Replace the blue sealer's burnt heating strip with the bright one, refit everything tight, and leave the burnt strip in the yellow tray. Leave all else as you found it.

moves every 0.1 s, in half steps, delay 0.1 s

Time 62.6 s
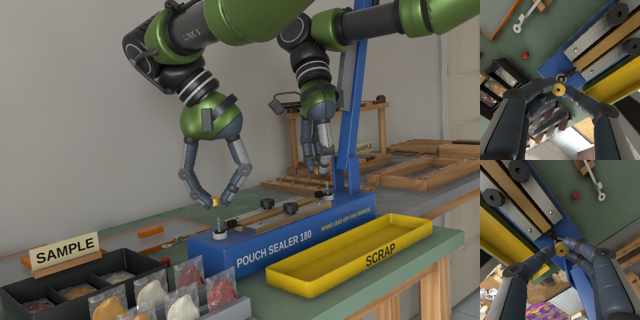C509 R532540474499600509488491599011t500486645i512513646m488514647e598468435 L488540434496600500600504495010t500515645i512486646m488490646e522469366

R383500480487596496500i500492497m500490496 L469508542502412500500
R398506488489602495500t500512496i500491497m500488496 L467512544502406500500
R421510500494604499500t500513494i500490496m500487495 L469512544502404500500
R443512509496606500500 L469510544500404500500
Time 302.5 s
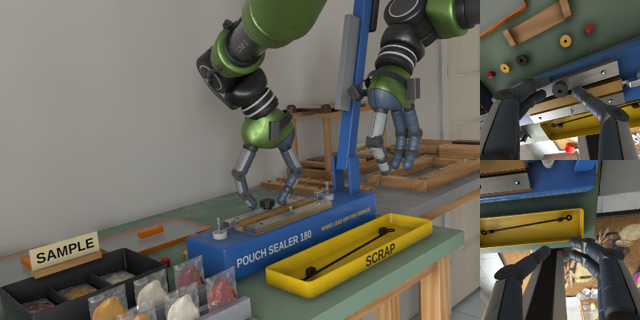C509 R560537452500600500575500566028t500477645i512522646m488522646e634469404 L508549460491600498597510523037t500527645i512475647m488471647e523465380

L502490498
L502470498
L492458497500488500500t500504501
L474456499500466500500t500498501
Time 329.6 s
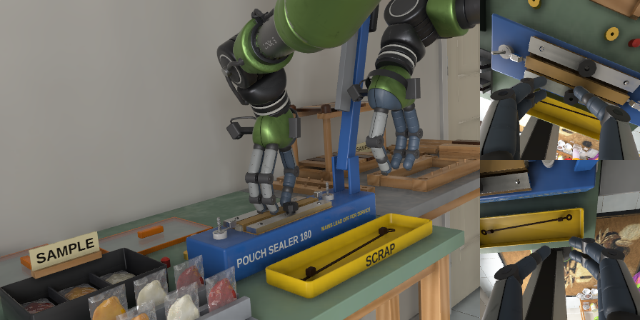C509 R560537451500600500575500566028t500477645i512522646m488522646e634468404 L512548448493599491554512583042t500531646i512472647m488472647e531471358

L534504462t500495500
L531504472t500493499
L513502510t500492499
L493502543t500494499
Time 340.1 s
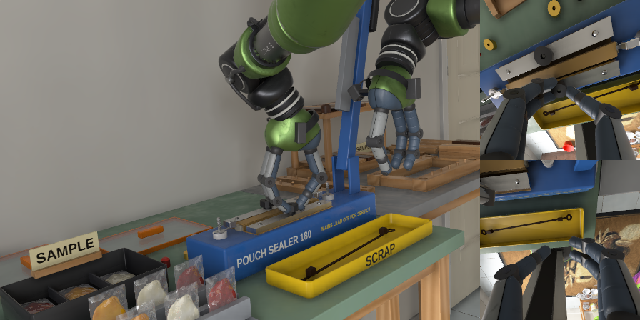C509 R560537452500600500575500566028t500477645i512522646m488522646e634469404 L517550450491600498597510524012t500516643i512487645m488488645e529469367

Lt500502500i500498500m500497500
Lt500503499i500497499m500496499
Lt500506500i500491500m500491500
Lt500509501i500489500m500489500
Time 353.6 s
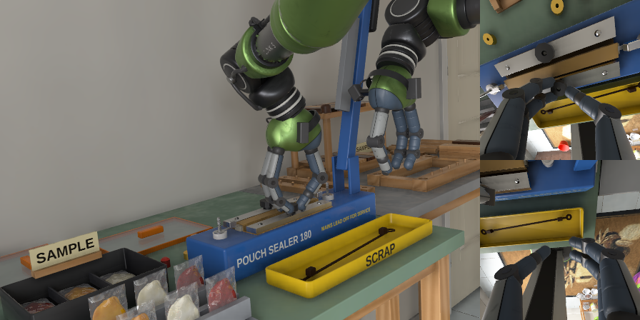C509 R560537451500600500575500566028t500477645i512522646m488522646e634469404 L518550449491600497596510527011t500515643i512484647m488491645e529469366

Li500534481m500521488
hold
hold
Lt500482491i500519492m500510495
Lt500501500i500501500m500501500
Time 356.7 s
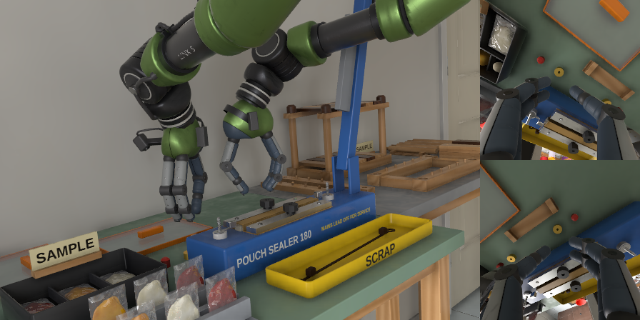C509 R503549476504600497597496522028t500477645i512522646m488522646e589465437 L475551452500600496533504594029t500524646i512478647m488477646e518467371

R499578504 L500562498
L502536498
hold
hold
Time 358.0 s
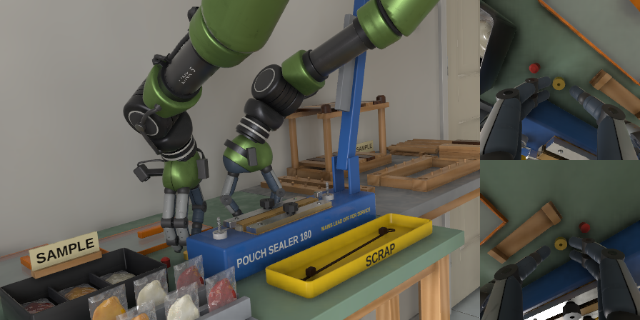C509 R502563477504600497598496519028t500477645i512522646m488522646e579460443 L474563452499600497532503595029t500524646i512478647m488477646e514464376

R502524500 L500522500
hold
hold
R504506500t500499501
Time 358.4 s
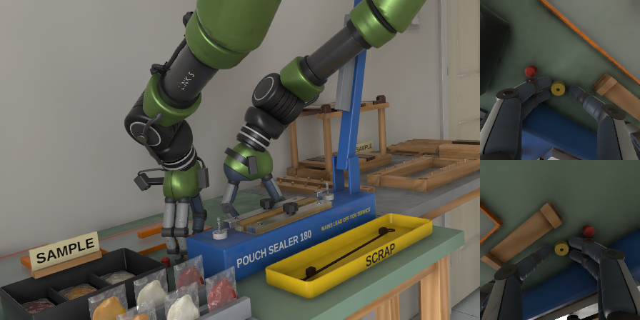C509 R502566477504600497598497519028t500477645i512522646m488522646e575457446 L474566452499600497532503595029t500523645i512478647m488477646e512463379

hold
hold
Rt500504500i500495500m500496500 Lt500496500i500506499m500504500
hold
Rt500505500m500496500 Lt500496500m500504500
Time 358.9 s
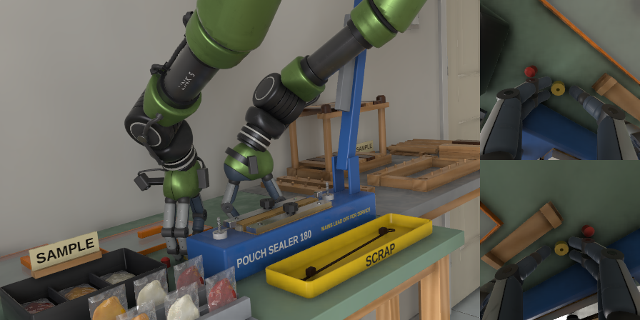C509 R502566477504600497598497519026t500478645i512520647m488521646e575457446 L474566452499600497532503595026t500522645i512480647m488479646e512463379

Rt500504500i500495500m500496500 Lt500495500i500505500m500504500
Rt500504500i500495500m500496500 L501506496i500504500m500504500
Rt500504500i500495500m500496500 Lt500496500i500504500m500504500
Rt500504500i500495500m500496500 Lt500495500i500505500m500504500
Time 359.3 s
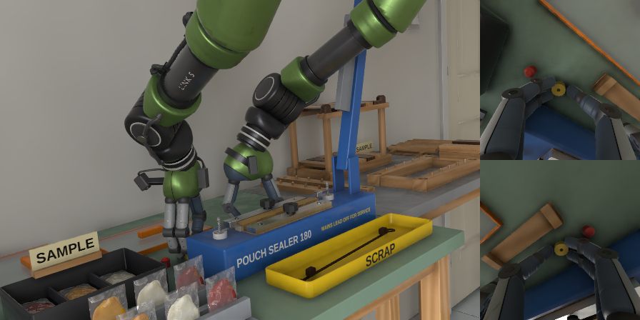C509 R502566477504600497598497519017t500482645i512515647m488516646e575457446 L474566452499600498532503595017t500518645i512485646m488483646e512463379

Rt500504500i500495500m500496500 Lm500504500
Rt500499500i500499500m500498500 Lt500501500i500505500m500504500
Rt500503499i500498499m500498499 Lt500498499i500501499m500501499
Rt500506497i500496498m500496498 Lt500495498i500503498m500502499
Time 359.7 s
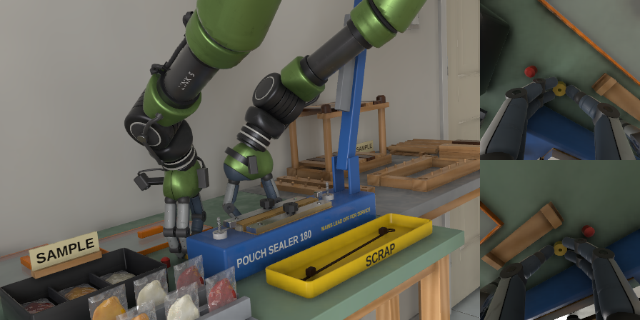C509 R502566477504600497598497519014t500482645i512512647m488514647e575457446 L474566452499600497532503595014t500518646i512488647m488486647e512463379

Rt500509497i500494498m500495498 Lt500491497i500505498m500504498
R504494498i500495498 L502494498t500490497i500505498m500505498
R502470498i500495498 L502474498t500492497i500506498
R502436498m500495498 L502444498
R502400498i500494498 L502412498m500506498
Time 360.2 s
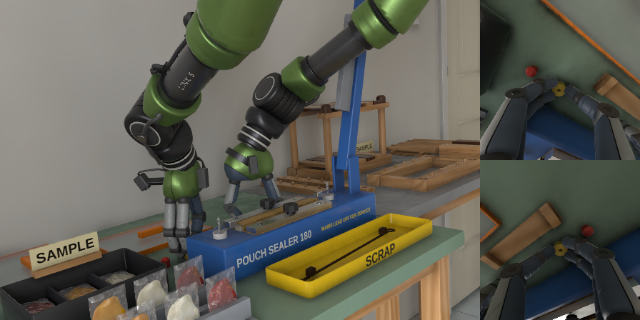C509 R502565477504600497598497519011t500484645i512512646m488514646e577458445 L474565452499600497532503595012t500515645i512488646m488486646e512463378

R507380495500490500500 L505390495500504500500
R515378492500472500500 L509378491500514500500
R525400489500450500500 L516394482498534500500
R532436484500426500500 L523428471498558500500
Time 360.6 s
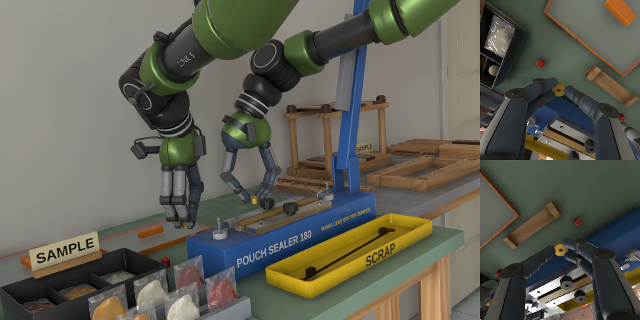C509 R503549476504600498597497524011t500484645i512512647m488514646e587464439 L474550452499600497534503594011t500515644i512488646m488486646e518467370

R538466481500410500500 L528462462498578500500
R540484477500400500500 L533486458500590498500
R543490477500396500500i500493497m500495498 L535492455500594498500
R545492476500396498500 L537496453500594498500
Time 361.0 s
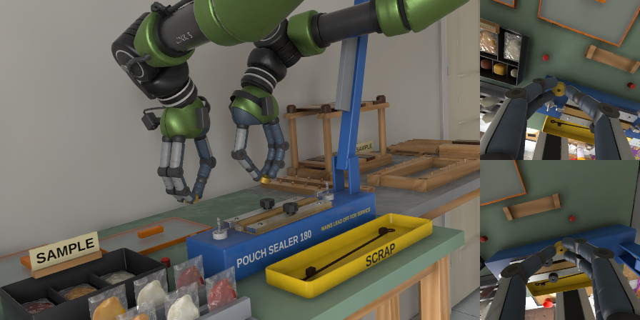C509 R508540474505600500579496562009t500486644i512511646m488512646e590465438 L478541447497600497564504577011t500515644i512488646m488486646e520468367

R559492485500396500500 L537496453500594500500
R580496496502396500500 L537496453500596500500
R602498508506396503500 L535496455500594500500
R617502516510400503500 L535496457498590498500
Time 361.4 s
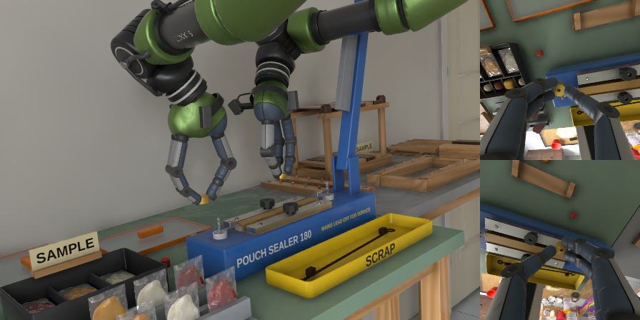C509 R516539471503600504534495594009t500486644i512511646m488512646e591465438 L483540440496600499593504536011t500515644i512488646m488486646e520468366

R609512517506414501500 L530506464498576498500
R587528516497434494500 L523524473498556498500
R556536511491458491500 L514532482498536500500
L507528491
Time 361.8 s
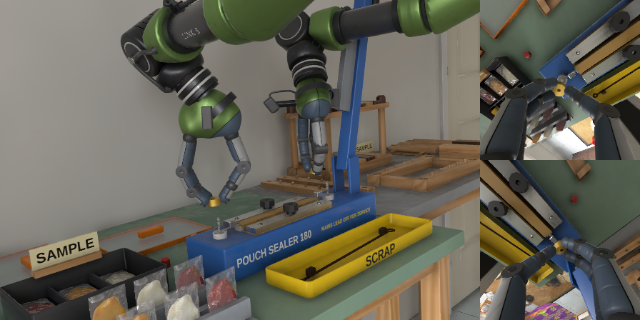C509 R533540474499600508486492599009t500486644i512511646m488512646e598468435 L488540434496600501600504493011t500515644i512488646m488486646e522469366

R510516503 L502516498500508500500
hold
L502502498
Lt500494498i500507497
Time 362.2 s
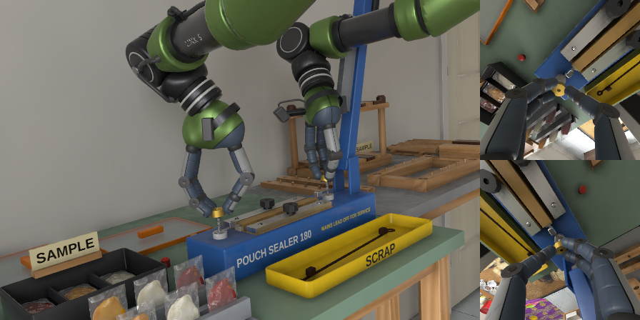C509 R536544475502600504477497597009t500486644i512511646m488512646e596467437 L488544433496600500599504485011t500515644i512488646m488486646e521468366

hold
hold
R500502498503500496500
R498502498509502491500
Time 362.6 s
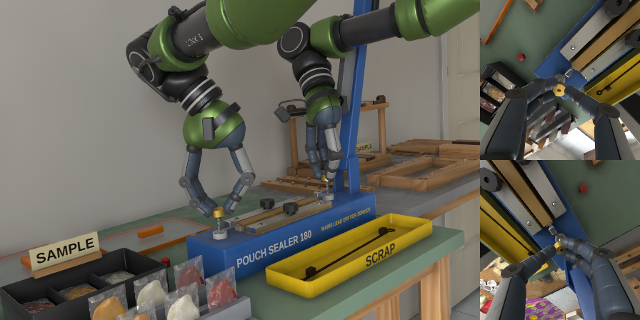C509 R536544475502600504477497597009t500486644i512511646m488512646e596467437 L489544433496600501599504485011t500515645i512488646m488486646e521468366

R498500496514502484500
R495500495518504480500
R495500495521506475500
R495500495523506473500
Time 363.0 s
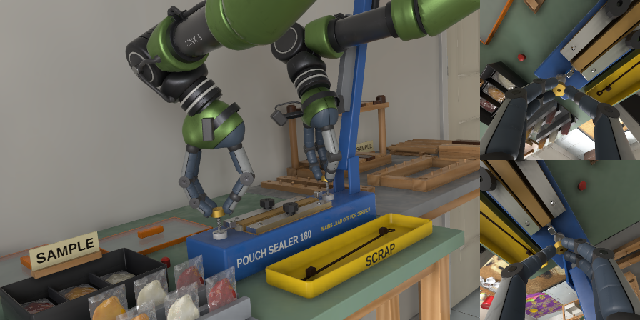C509 R536544475509599510478493597009t500486644i512511646m488512646e595467437 L489544433496600501599504485011t500515645i512489646m488486646e521468366

R495502495525508471500
R495502495523508473500
R495502495519508475500
R498502496516506480500
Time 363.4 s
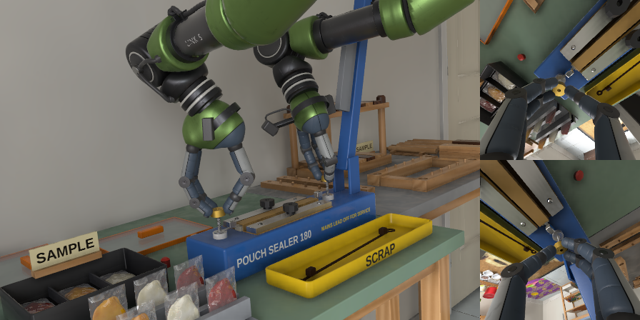C509 R535543474524595521479484596009t500486644i512511646m488512646e590466437 L489544433496600501599504485011t500515645i512489646m488486646e521468366

R498502498510504487500
R500502498
hold
hold
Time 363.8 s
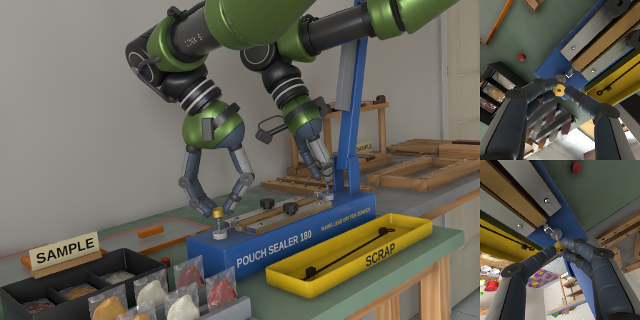C509 R535544474533591527480479596009t500486644i512511646m488512646e586464437 L489544433496600501599504485011t500515645i512489646m488486646e521468366

hold
R500504500t500504499m500494498 L502502500
R500506500 L502504502
R500508500 L502506502
R500508500 L502508502
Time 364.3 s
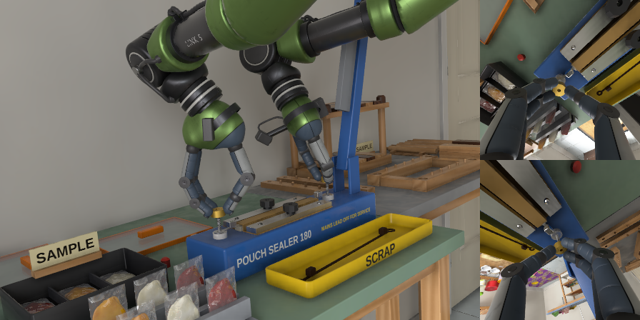C509 R535544474533590527480479596009t500485645i512510646m488512646e586464437 L489544433496600501599504485011t500515645i512489646m488486646e521468366

R502508500 L502510500
R502510500 L502510500
hold
hold
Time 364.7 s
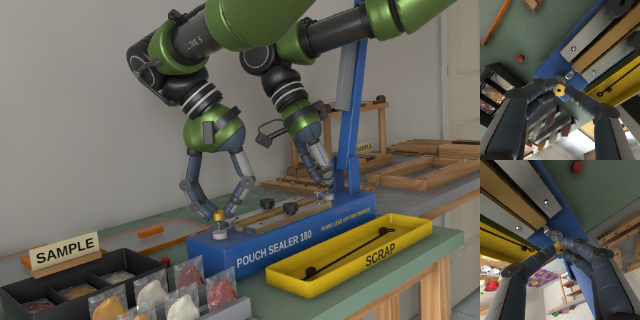C509 R535545474533590527480479596009t500485645i512510646m488512646e585464437 L489545434496600501599504485011t500515645i512489646m488486646e521468367

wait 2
R502508498 L502508498
R502516498 L502516498
R502522498 L502522498
R502524498 L500522500
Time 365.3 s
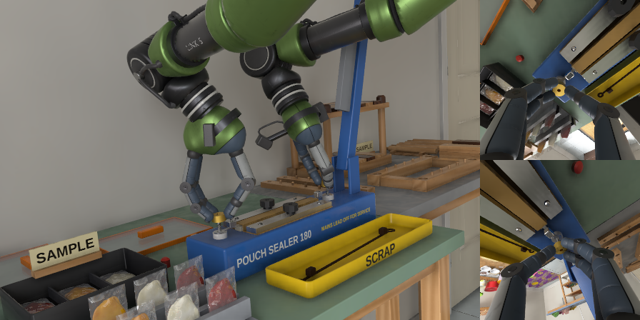C509 R535546474533590527480479596009t500485645i512510646m488512646e585464438 L489546433496600501599504485011t500515645i512489646m488486646e521468367

L500518500
hold
hold
hold
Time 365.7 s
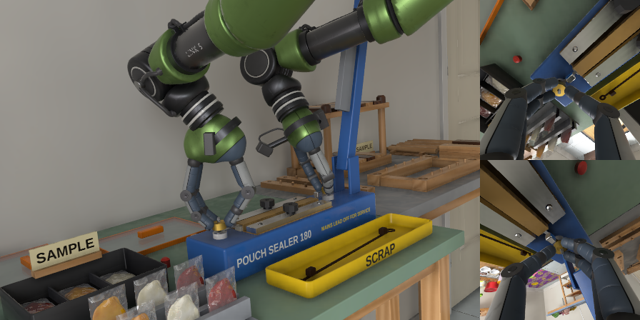C509 R535549474533590527480479596009t500485645i512510646m488511646e584463438 L489549433497600500599503485012t500516645i512489646m488486646e520468368

hold
Rt500503499i500497499m500497499 Lt500497499i500503499m500503499
Rt500499500i500499500m500499500 Lt500501500i500501500m500501500
Rt500498500i500502500m500502500 Lt500501500i500498500m500498500
R502504500t500497500i500503500m500503500 Lt500502500i500497500m500497500
Rt500496500i500504500m500505500 Lt500503500i500496500m500496500
Rt500492500i500511500m500509500 Lt500508500i500488500m500491500
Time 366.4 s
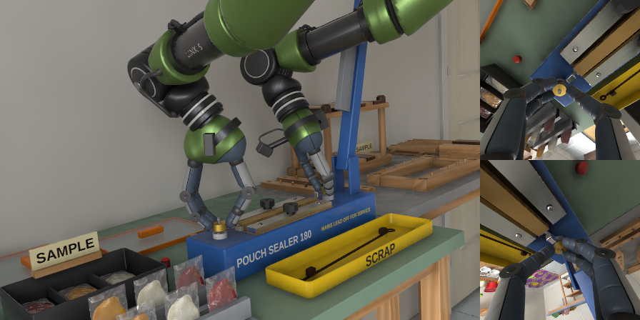C509 R535549474533590527480479596013t500483645i512513646m488513646e584463438 L489549434496600501599504485016t500518645i512487646m488484646e520468368

Rt500489501i500517500m500513501 Lt500511500i500486500m500489500
Ri500513500 Lt500508500
Ri500507500m500508500 Lm500494500
Rm500504500 Lt500502500
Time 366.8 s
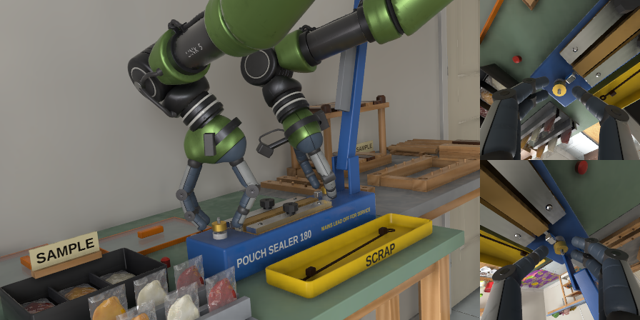C509 R535549474533590527480479596036t500473646i512527646m488525647e584463438 L489549434496600501599504485037t500528645i512474646m488474646e520468368

hold
Rt500499500
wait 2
R506500503499490504500 L502504502500512502500
R517500510493474509500 L499506506500534504500
R527502523488452516500 L501508512503562506500
